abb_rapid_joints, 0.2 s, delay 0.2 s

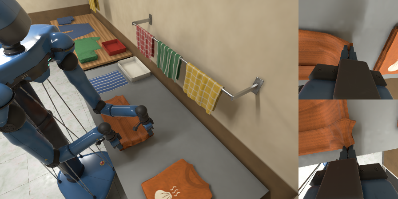R joints -38 -1 113 -4 -97 -5, 403 19 110, 25 11 -96, 66 -74 8, 8. L joints -6 15 94 -1 -94 48, 574 168 108, 24 0 -97, 65 -74 16, 7. Torso joints 737. Base. Camera 734 -529 1133, -16 70 -70, 98 22 -1
T_ROB_R: MoveAbsJ [-38.1,-0.8,113.4,-3.6,-97.3,-5.2], vmax, fine, tool0;
T_ROB_R: g_MoveTo 7.6;
T_ROB_L: MoveAbsJ [-6.1,14.8,93.7,-1.4,-94.4,47.9], vmax, fine, tool0;
T_ROB_L: g_MoveTo 6.8;
Set_torso [736.5];
Set_base [0.0,0.0,0.0];

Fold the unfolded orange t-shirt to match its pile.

T_ROB_R: MoveAbsJ [-44.5,-3.6,122.3,-7.8,-96.3,-0.3], vmax, fine, tool0;
T_ROB_R: g_MoveTo 6.4;
T_ROB_L: MoveAbsJ [-4.0,9.0,107.6,-1.5,-95.4,45.7], vmax, fine, tool0;
T_ROB_L: g_MoveTo 4.1;
Set_base [0.1,0.0,0.0];
